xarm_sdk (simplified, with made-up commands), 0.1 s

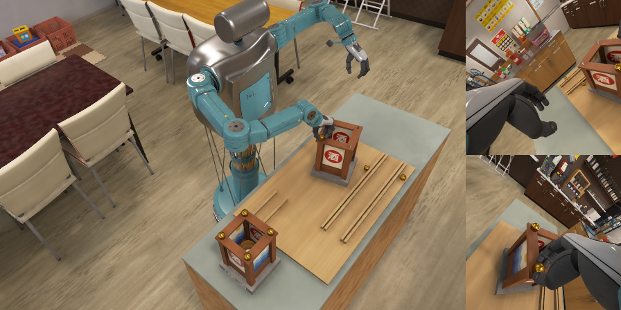R 460 22 1054, 0 -1 -100, 33 94 -1, 17, tips 14 32 124, 24 65 125, 6 64 125. L 401 361 1154, 0 -1 -100, -100 0 0, 35, tips 15 -22 124, 24 -72 125, 6 -71 125. Base. Camera 986 -939 2101, -52 45 -73, 73 68 -10
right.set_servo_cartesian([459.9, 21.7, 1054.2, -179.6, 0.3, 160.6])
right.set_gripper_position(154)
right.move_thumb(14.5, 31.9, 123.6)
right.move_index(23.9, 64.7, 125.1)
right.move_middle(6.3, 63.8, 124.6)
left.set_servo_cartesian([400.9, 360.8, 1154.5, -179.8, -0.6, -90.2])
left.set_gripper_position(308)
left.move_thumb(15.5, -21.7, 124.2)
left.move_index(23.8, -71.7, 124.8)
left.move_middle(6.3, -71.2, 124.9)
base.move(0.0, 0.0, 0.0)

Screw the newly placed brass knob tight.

right.set_servo_cartesian([459.1, 22.3, 1054.3, -179.6, 0.3, 137.8])
right.set_gripper_position(20)
right.move_thumb(17.1, 46.0, 119.2)
right.move_index(22.8, 56.5, 123.2)
right.move_middle(6.2, 57.6, 122.5)
left.set_servo_cartesian([400.8, 360.9, 1154.3, -179.8, -0.6, -90.2])
left.set_gripper_position(306)
left.move_thumb(15.5, -21.1, 124.1)
left.move_index(23.8, -71.6, 124.8)
left.move_middle(6.3, -71.6, 125.0)
base.move(-0.1, -0.1, 0.0)
